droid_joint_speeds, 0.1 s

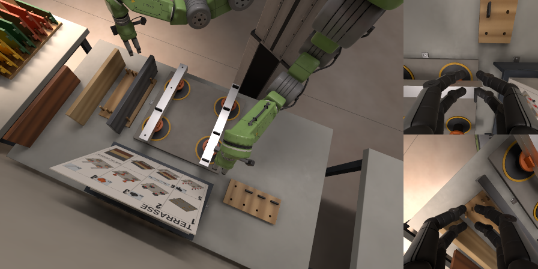R joints 27 -14 67 60 118 150 11, 447 -387 979, 0 -1 -100, 18 98 -1, 13, tips 19 -15 146, 18 15 146, -18 15 146, -18 -15 146. L joints 11 -26 71 66 59 -146 -102, 445 261 959, 0 -2 -100, 87 49 -1, 18, tips 18 17 147, 18 -17 146, -18 -16 146, -18 17 147. Torso joints 790. Base. Camera 634 304 1691, -25 -23 -94, -79 61 6

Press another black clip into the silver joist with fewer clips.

[0.00, 0.00, 0.00, 0.00, 0.00, 0.00, 0.00, 0.89, 0.000, 0.000, 0.000, 0.000, 0.000, 0.000, 0.000, 0.000, 0.000, 0.000, 0.000, 0.000, 0.62, 0.15, -0.17, 0.02, 0.02, -0.03, -0.60, 0.86, 0.000, 0.000, 0.000, 0.000, 0.000, 0.000, 0.000, 0.000, 0.000, 0.000, 0.000, 0.000, 0.000, 0.000, 0.000, 0.00]
